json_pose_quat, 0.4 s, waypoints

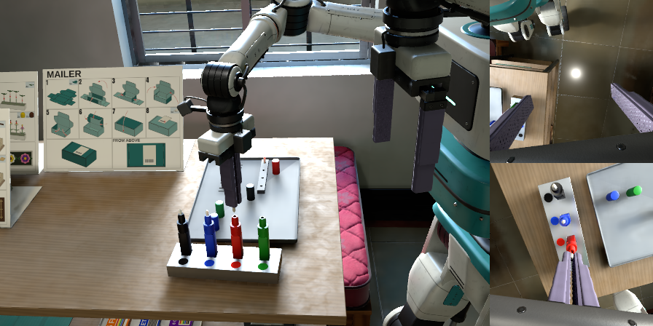R 519 -100 962, 0 0 -100, -66 -76 0, 5. L 310 207 1200, 0 0 -100, 0 100 0, 128. Base. Camera 599 831 1591, -10 -86 -51, -99 16 -7
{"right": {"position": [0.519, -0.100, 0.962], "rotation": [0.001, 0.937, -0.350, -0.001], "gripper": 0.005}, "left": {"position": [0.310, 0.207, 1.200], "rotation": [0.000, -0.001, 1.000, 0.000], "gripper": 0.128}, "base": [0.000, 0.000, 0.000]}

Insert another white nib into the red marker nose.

{"right": {"position": [0.519, -0.100, 0.957], "rotation": [0.003, 0.935, -0.355, -0.003], "gripper": 0.000}, "base": [-0.001, 0.000, 0.000]}
